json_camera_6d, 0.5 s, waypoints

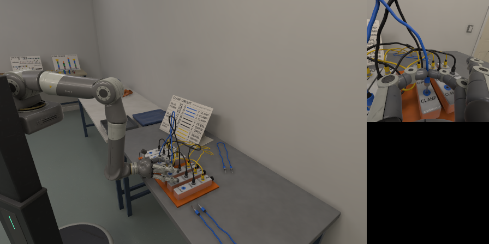R -64 219 1085, 96 -7 27, 28 40 -87, 0, tips 0 -13 158, 30 100 175, 0 9 161, -30 98 175. Base. Camera 1619, 3 -91 -41
{"arm": {"position": [-0.064, 0.219, 1.085], "rotation": [0.043, -0.913, -0.405, 0.277, 0.400, -0.874], "gripper": 0.000, "thumb": [0.000, -0.013, 0.158], "index": [0.030, 0.100, 0.175], "middle": [0.000, 0.009, 0.161], "ring": [-0.030, 0.098, 0.175]}, "base": [0.000, 0.000, 0.000]}

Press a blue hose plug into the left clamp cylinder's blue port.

{"arm": {"position": [-0.074, 0.224, 1.082], "rotation": [0.068, -0.919, -0.388, 0.277, 0.391, -0.878], "gripper": 0.000, "thumb": [0.000, 0.003, 0.147], "index": [0.030, 0.100, 0.175], "middle": [0.000, -0.017, 0.142], "ring": [-0.030, 0.099, 0.175]}, "base": [0.000, 0.000, 0.000]}
